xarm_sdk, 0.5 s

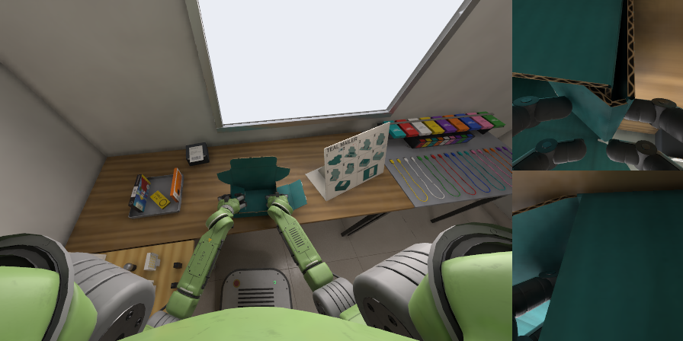R 491 -118 20, 60 -8 -80, 1 100 -9, 0, tips 18 -10 130, 18 5 130, -18 8 130, -18 -7 130. L 477 99 71, 72 -8 -68, -2 99 -13, 33, tips 18 23 130, 18 -27 129, -18 -16 128, -18 15 129. Base. Camera 102 -2 835, 57 -1 -82, -2 -100 0
right.set_servo_cartesian([491.5, -117.6, 20.3, -173.5, 36.5, -176.6])
right.set_gripper_position(0)
right.move_thumb(18.2, -9.6, 130.1)
right.move_index(18.4, 4.9, 130.0)
right.move_middle(-18.4, 7.7, 129.6)
right.move_ring(-18.4, -6.9, 130.5)
left.set_servo_cartesian([476.9, 99.1, 70.7, -169.0, 45.8, -171.2])
left.set_gripper_position(224)
left.move_thumb(18.3, 22.7, 129.5)
left.move_index(18.4, -26.6, 129.2)
left.move_middle(-18.4, -16.2, 128.5)
left.move_ring(-18.4, 15.1, 128.6)
base.move(0.0, 0.0, 0.0)

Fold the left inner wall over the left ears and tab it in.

right.set_servo_cartesian([491.4, -118.0, 17.8, -173.0, 36.4, -176.4])
right.move_thumb(18.3, 2.2, 120.4)
right.move_index(18.4, -9.7, 121.0)
right.move_middle(-18.4, -7.2, 122.5)
right.move_ring(-18.4, 12.1, 115.5)
left.set_servo_cartesian([475.8, 103.3, 71.4, -178.0, 56.1, -176.0])
left.set_gripper_position(97)
left.move_thumb(18.3, 18.8, 129.5)
left.move_index(18.4, -20.5, 129.2)
left.move_middle(-18.4, -12.5, 127.9)
left.move_ring(-18.4, 11.2, 128.0)
base.move(0.0, 0.1, 0.0)
